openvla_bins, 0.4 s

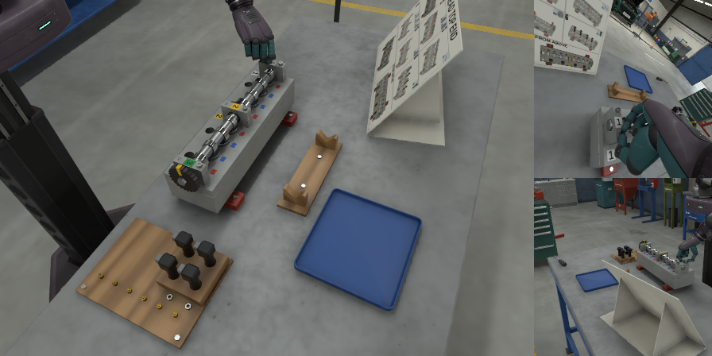R -10 -297 991, 7 67 74, 51 62 -60, 0, tips 17 36 106, 18 57 109, 7 45 64, -10 41 57, -22 40 52. Base. Camera 1568, -5 -64 -76

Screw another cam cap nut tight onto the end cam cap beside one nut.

128 128 128 128 128 128 14 127 125 128 128 133 128 128 128 128 128 128 128 128 128 128 128 128 128
